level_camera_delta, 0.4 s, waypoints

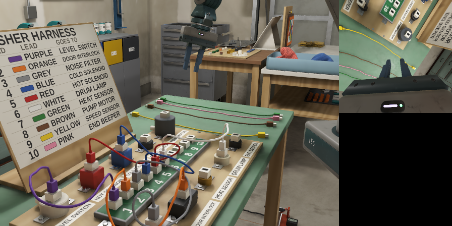R 69 213 1157, -23 96 -14, -95 -25 -17, 26. Base. Camera 417, 0 30 95, 100 0 0

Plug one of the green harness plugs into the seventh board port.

R457540636540466509500 B500500500
